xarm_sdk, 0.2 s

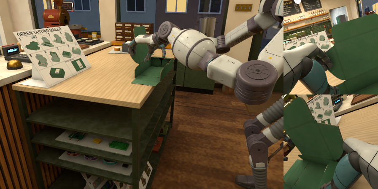R 777 -73 934, -24 80 -55, 97 18 -16, 84, tips 25 6 154, 29 110 155, 6 110 154. L 809 192 991, 34 -35 -87, -92 8 -38, 61, tips 21 -17 153, 30 -98 154, 6 -98 154. Base. Camera 469 1294 1240, 26 -88 -39, -96 -29 1
right.set_servo_cartesian([777.0, -72.6, 934.4, -163.5, -54.9, 87.1])
right.set_gripper_position(599)
right.move_thumb(24.6, 5.9, 153.8)
right.move_index(29.3, 110.5, 154.6)
right.move_middle(6.0, 109.8, 154.2)
left.set_servo_cartesian([809.2, 191.9, 990.8, -156.3, -17.4, -102.2])
left.set_gripper_position(435)
left.move_thumb(21.0, -16.9, 153.4)
left.move_index(30.0, -97.9, 154.3)
left.move_middle(5.8, -98.4, 154.3)
base.move(0.0, 0.0, 0.0)

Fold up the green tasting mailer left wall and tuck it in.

right.set_servo_cartesian([776.9, -71.1, 921.0, -167.5, -54.6, 90.7])
right.set_gripper_position(492)
right.move_thumb(1.5, 15.9, 151.1)
right.move_index(30.3, 109.5, 154.6)
right.move_middle(6.2, 109.1, 154.1)
left.set_servo_cartesian([809.1, 231.7, 974.1, -162.8, -22.4, -102.0])
left.set_gripper_position(446)
left.move_thumb(21.1, -16.8, 153.4)
left.move_index(30.0, -98.6, 155.2)
left.move_middle(5.8, -100.1, 154.3)
